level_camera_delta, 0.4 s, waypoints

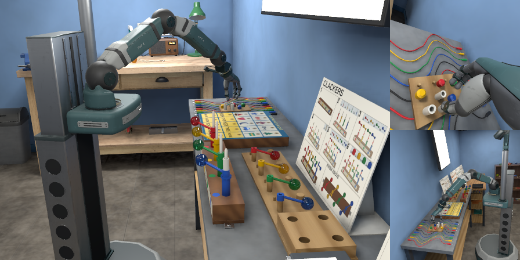R 171 469 1890, 0 100 0, 73 0 69, 39, tips 15 20 124, 24 74 125, 6 74 125. Base. Camera 541, -1 32 95, 100 2 0

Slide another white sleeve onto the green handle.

R500503506500499499501t500500500i500500500m500500500 B500500500
